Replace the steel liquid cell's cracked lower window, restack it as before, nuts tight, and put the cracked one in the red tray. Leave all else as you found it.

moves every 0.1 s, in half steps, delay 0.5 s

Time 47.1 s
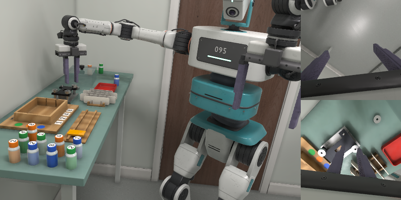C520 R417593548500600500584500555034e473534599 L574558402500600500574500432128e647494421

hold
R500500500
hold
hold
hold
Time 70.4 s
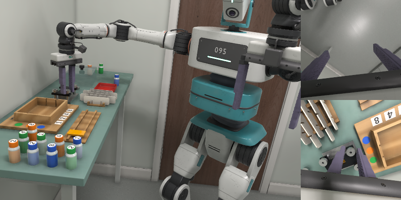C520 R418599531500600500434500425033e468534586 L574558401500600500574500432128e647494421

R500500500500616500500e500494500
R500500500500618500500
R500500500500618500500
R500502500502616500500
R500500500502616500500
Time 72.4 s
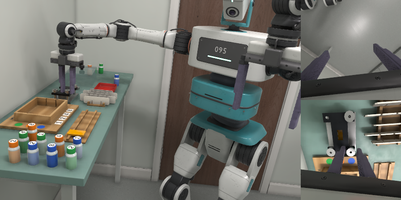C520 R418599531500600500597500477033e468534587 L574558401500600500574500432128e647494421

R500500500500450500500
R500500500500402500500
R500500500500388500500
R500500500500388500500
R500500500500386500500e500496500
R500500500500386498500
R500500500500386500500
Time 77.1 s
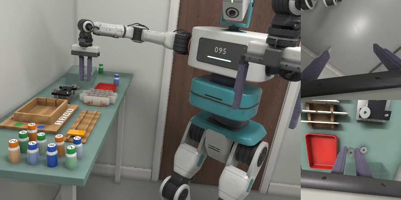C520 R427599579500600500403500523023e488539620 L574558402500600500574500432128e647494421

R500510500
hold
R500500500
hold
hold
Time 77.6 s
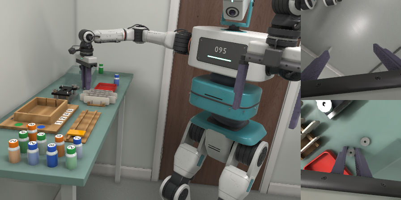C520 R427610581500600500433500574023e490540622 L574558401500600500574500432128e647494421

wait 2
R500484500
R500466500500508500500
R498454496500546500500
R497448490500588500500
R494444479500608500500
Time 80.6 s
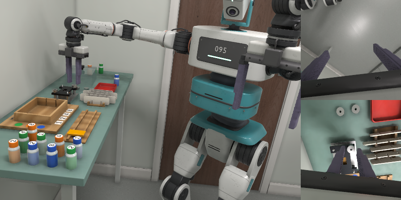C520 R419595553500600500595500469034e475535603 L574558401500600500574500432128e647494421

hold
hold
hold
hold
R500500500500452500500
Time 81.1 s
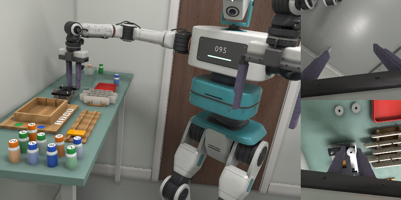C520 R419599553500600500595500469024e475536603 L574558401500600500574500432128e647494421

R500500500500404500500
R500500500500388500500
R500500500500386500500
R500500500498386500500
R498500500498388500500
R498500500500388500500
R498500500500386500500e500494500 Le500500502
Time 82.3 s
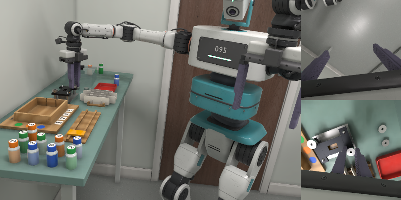C520 R419599553500600500552500585023e475537603 L574558401500600500574500432128e647494421

R498500500500386500500
R498500500500386498500
R498500498500388498500
R498500498500388500500e500494500 Le498500500
R500500498500386500500
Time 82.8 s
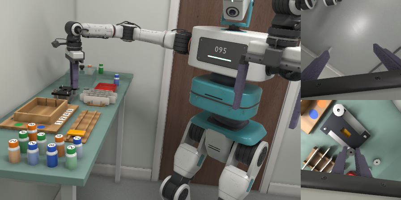C520 R419599553500600500439500579023e475536603 L574558401500600500574500432128e647494421

R500500498500386500500
R500500498500386498500
R500500500500386498500
R500500500500386498500
R500500500500386498500
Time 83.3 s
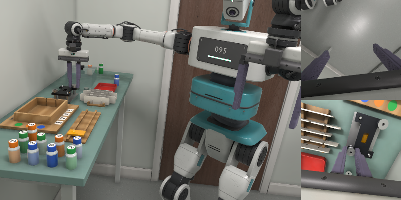C520 R419599553500600500400500494023e475536603 L574558402500600500574500432128e647494421

R500500500500394500510
R500500500500434500500
hold
hold
hold
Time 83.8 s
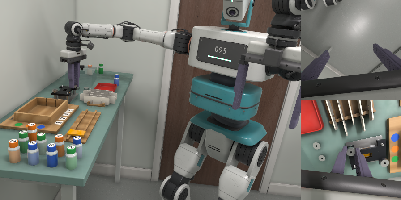C520 R419599553500600500470500405023e475536603 L574558401500600500574500432128e647494421

hold
R500502500500508500500
R500502500500550500500
R500500500500594500500e500492500 Le498500500
R500500500500612500500
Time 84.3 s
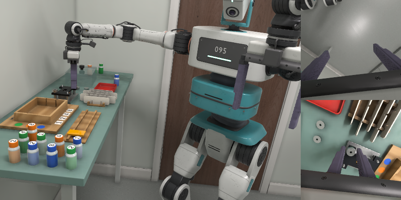C520 R419599553500600500520500402033e475537603 L574558401500600500574500432128e647494421

R500498498500616500500
R500500500500616500500
R500500500500616500500
R500500502500618500500
R500500500500618500500
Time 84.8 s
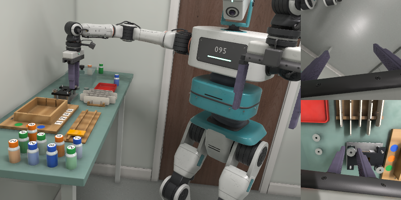C520 R419600553500600500483500401033e475536603 L574558401500600500574500432128e647494421

R500500500500616500500
R500500500500616500500
R500500500500616500500
R500500500500616500500e502494500
R500500500500616500500
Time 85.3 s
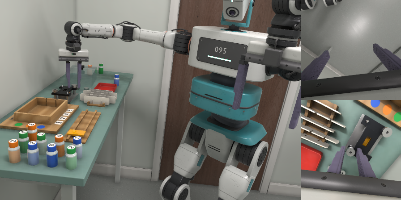C520 R419599553500600500404500472033e475536603 L574558401500600500574500432128e647494421

R500500500500616500500
R500502500502618500500
R500500500502618500500
R500500500500616500500
R502500500500616500500
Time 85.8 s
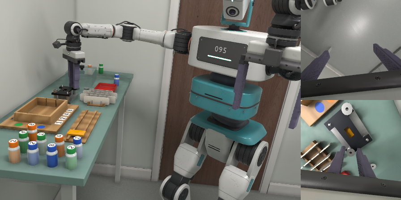C520 R419599553500600500442500581033e475536603 L574557401500600500574500432128e647493421

R500500500500616500500
R500500500502616500500
R500500500502616500500e500494500 Le500500502
R500500498500614500500
R500498500500600500500
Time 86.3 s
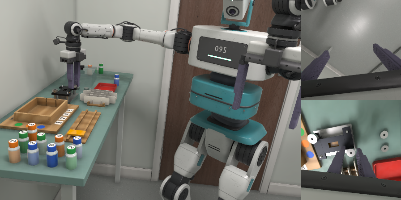C520 R419599553500600500538500593033e475536603 L574558401500600500574500432128e647493421

R500500502500578500467
R500500500500546500500
R500500500500518500500
hold
hold
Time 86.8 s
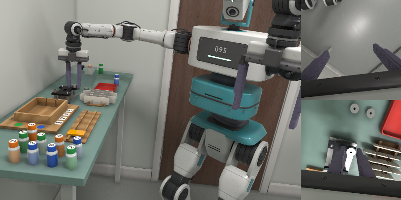C520 R419599553500600500600500498033e475536603 L574558401500600500574500432128e647493421

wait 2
R500500500500452500500
R500500500500402500500
R500500500500388500500
R500500500500388500500
R500500500500386500500
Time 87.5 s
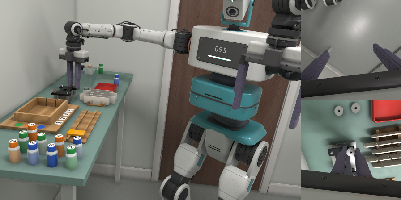C520 R419599553500600500595500469023e475536603 L574558401500600500574500432128e647493421

R500500500500386500500
R500500500500386500500e500494500 Le500500502
R500500500500386500500
R500500500500386500500
R500500500500386500500
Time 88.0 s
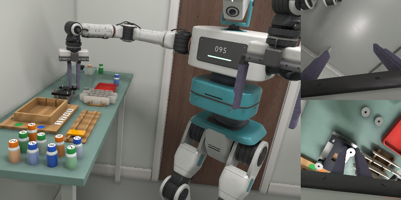C520 R419599553500600500589500546023e475536603 L574558401500600500574500432128e647493421

R500500500500386500500
R500500500500388500500
R500500500500388498500
R500500500500386498500
R500500500500386500500
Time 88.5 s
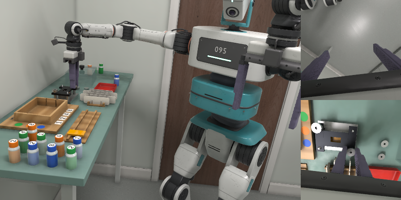C520 R419599553500600500500500600023e475536603 L574558402500600500574500432128e646493421

R500500500500386500500e500494500
R500500500500386498500 Le500506496
R500500500500386498500e500498498
R500500500500386498500
R500500500500386498500
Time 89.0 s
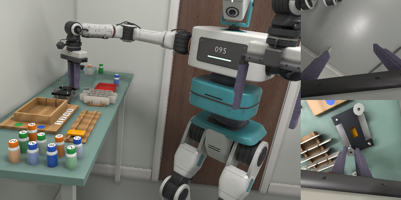C520 R419599553500600500417500556023e475536603 L574558401500600500574500432128e646493421

R500500500500386498500
R500500500500388498500
R500500500500388500500
R500500500500394500510
R500500500500434500500
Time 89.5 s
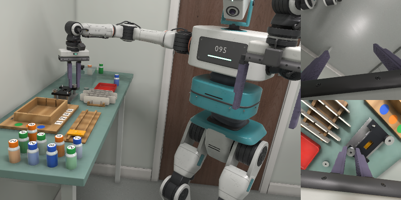C520 R419599553500600500418500442023e475536603 L574557401500600500574500432128e647493421

R500500500500478500500
hold
R500500500500508500500
R500500500500550500500
R500500500500594500500e500494498 Le500500502
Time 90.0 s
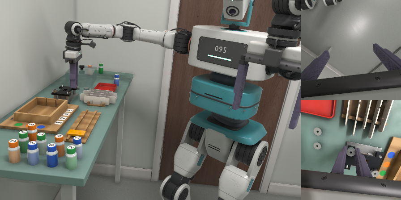C520 R419599553500600500511500401023e475536603 L574558401500600500574500432128e647493421

R500500500500614500500
R500498500500616500500
R500500500500616500500
R500500500500616500500
R500502500500616500500
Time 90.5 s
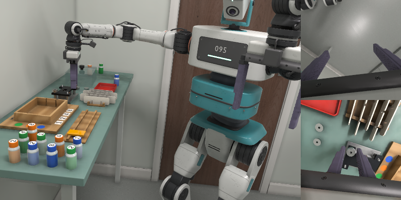C520 R419599553500600500504500400033e475537603 L574558401500600500574500432128e647493421

R500500500500618500500
R500500500500618500500
R500500500500616500500e502496498
R500500500500616500500
R500500500500616500500
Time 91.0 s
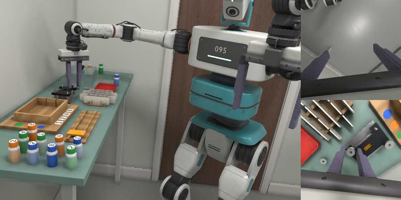C520 R419599553500600500413500451033e475536603 L574558401500600500574500432128e647493421

R500500500500616500500
R500500500500616500500
R500500500502616500500
R500500500502618500500
R500500500500618500500e502494502 Le500500502
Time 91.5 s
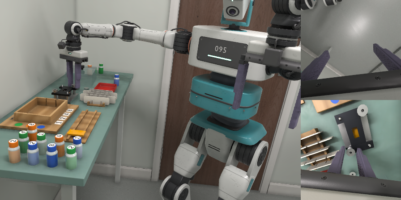C520 R419599553500600500418500558033e475536603 L574558401500600500574500432128e647493421

R500500500500616502500
R500498500500616500500
R500500500500616500500
R500502500500616500500
R500500500500614500500
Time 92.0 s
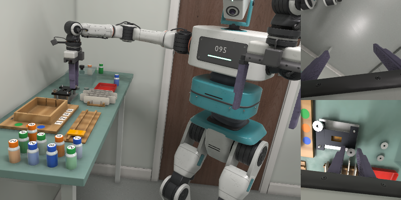C520 R419599553500600500505500600033e475536603 L574558401500600500574500432128e647493421

R500500500500600500500
R500500500500578500467
R500500500500546500500
R500500500500518498500
hold
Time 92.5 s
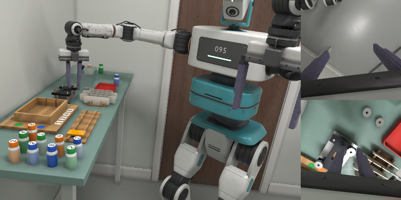C520 R419599553500600500596500528033e475536603 L574558401500600500574500432128e647493421

hold
hold
hold
hold
R500500500500452502500
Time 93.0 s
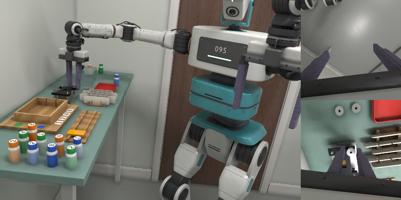C520 R419599553500600500595500469032e475536603 L574558401500600500574500432128e647493421

R500500500500402502500
R500500500500388500500e500494500 Le500500502
R500500500500388500500
R500500500500386500500
R500500500500386500500
R500500500500386500500
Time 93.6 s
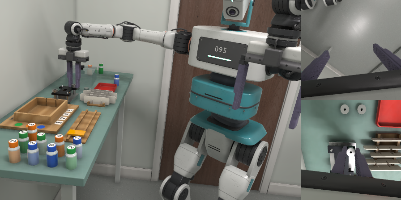C520 R419599553500600500600500494023e475536603 L574558401500600500574500432128e647493421

R500500500500386500500
R500500500500386500500
R500500500500386500500
R500500500500386500500
R500500500500388500500e502494498
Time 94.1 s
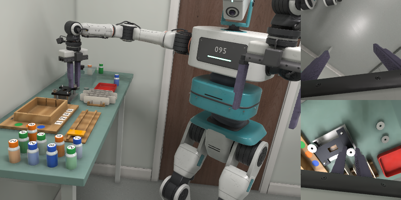C520 R419599553500600500552500585023e475536603 L574558402500600500574500432128e646493421

R500500500500388498500 Le500506496
R500500500500386498500
R500500500500386498500
R500500500498386498500
R500500500498386498500
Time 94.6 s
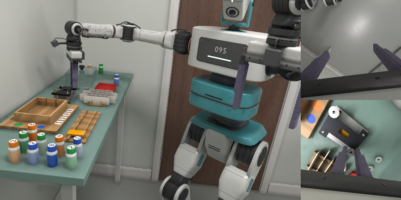C520 R419599553500600500457500590023e475537603 L574558401500600500574500432128e646493421

R500500500500386500500e500494498
R500500500500386500500
R500500500500388500500
R500500500500388500500
R500500500500386500500
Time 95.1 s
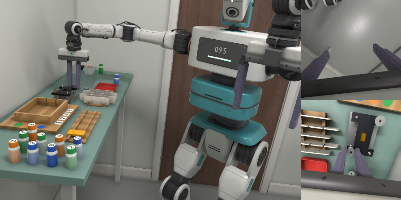C520 R419599553500600500400500493023e475536603 L574558401500600500574500432128e647494421

R500500500500386500500
R500500500500394500510
R500500500500434500500
hold
hold
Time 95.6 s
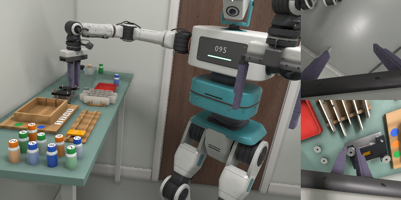C520 R419599553500600500459500409023e475536603 L574558401500600500574500432128e647493421

R500500500500508500500
R500500500500550500500
R500500500500594500500
R500502500500612500500e498494498 Le500500502
R500500498500616500500
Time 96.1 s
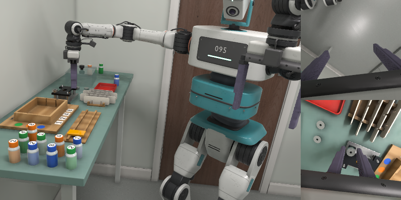C520 R419599553500600500520500402033e475536603 L574558401500600500574500432128e647493421

R500498498500618500500
R500500500500616500500
R500500502500616500500
R500500502500616500500
R500502500500616500500
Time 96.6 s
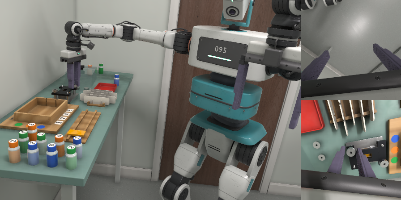C520 R419599553500600500452500412033e475536603 L574558401500600500574500432128e647493421

R500500498500618500500
R500500500500618500500
R500500500500616500500e502494502 Le500500502
R500500500500616502500
R500498500500616502500
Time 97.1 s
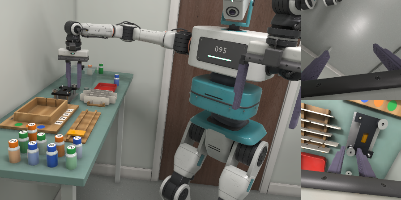C520 R419599553500600500400500505033e475536603 L574558401500600500574500432128e647493421

R500500502500616500500
R500500500500616500500
R500500500500616500500
R500500500500618500500
R500500500500618500500
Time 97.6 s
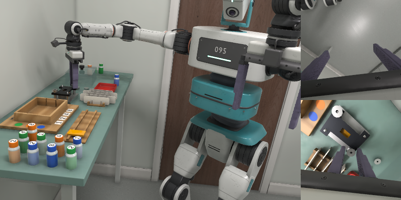C520 R419599553500600500451500587033e475536603 L574558402500600500574500432128e647493421

R500500500500616498500e498496496
R500500500500616498500
R500500498500614500500
R500502500502598500500
R500500500502578500467
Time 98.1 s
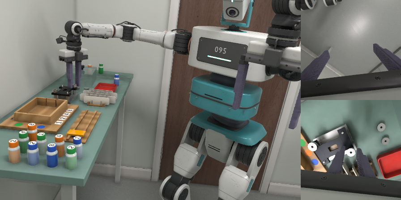C520 R419599553500600500566501575033e475536603 L574558401500600500574500432128e647493421

R500500500500546500500
R500500500500518500500
hold
R500500500
hold
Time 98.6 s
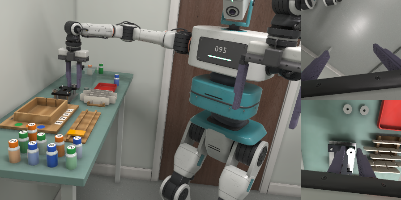C520 R419599553500600500598500483033e475536603 L574558401500600500574500432128e647493421

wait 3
R500500500500452500500
R500500500500402500500
R500500500500388500500
R500500500500388500500e500494500 Le500500502
R500500500500386500500
R500500500500386500500
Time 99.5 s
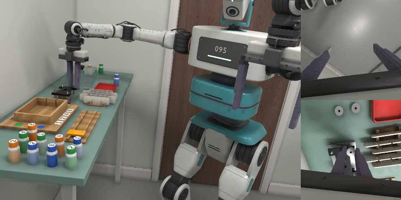C520 R419599553500600500595500469023e475536603 L574558401500600500574500432128e647493421

R500500500500386500500
R500500500500386498500
R500500500500386498500
R498500500500386500500
R498500500500386500500
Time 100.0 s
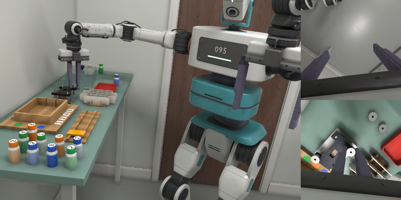C520 R419599553500600500577500564023e475536603 L574558401500600500574500432128e647493421

R498500500500388500500
R500500500500388500500e502494498
R500500498498386500500 Le500506496
R500500498500386498500
R500500498500386498500
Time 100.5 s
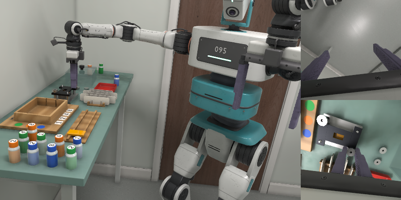C520 R419599553500600500478500598023e475536603 L574558401500600500574500432128e646493421

R500500498498386500500
R500500498498386500500
R500500498500386498500e500494498
R500500498500386498500
R500500498500386498500
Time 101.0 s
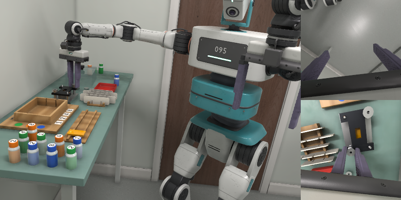C520 R419599553500600500407500536023e475536603 L574558402500600500573500432128e647494421

R500500498500386498500
R500500500500386500500
R500500500500394500510
R500500500500436498500
R500500500500478500500
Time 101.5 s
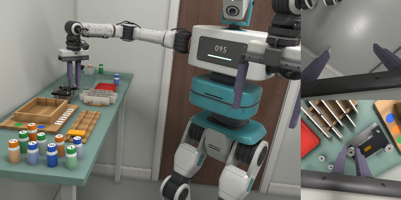C520 R419599553500600500425500434023e475536603 L574557402500600500574500432128e647493421

hold
hold
hold
hold
hold
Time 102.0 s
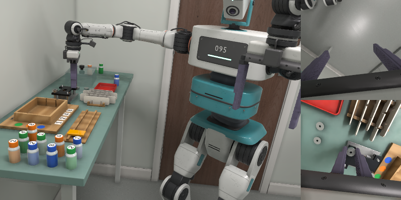C520 R419599553500600500519500402023e475536603 L574558401500600500574500432128e647493421

R500500500500508500500
R500500500500550500500
R500500500500594500500
R500500500500614500500
R500500500500616500500e500494500 Le500500502
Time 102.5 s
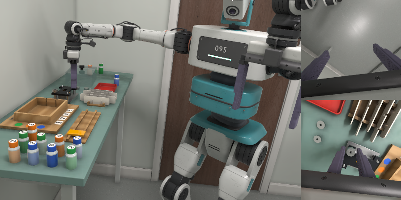C520 R419599553500600500521500402033e475536603 L574558401500600500574500432128e647493421

R500500500500616500500
R500498500500616500500
R502502500500616500500
R500502500500618500500
R500500500500618500500
